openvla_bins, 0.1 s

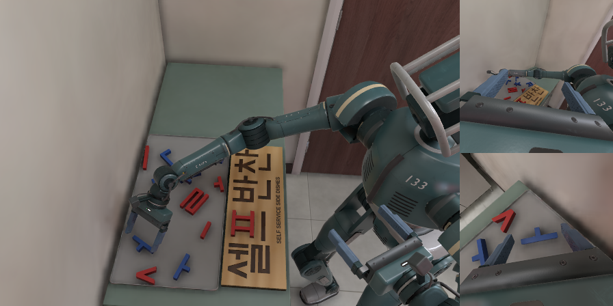R -268 260 1212, -39 89 23, -81 -45 37, 96. L 246 135 754, -46 -63 62, 89 -34 32, 110. Base. Camera 1946, 2 -65 -76

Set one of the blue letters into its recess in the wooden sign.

128 130 130 128 128 128 222 128 128 128 128 128 128 255 128 128 128
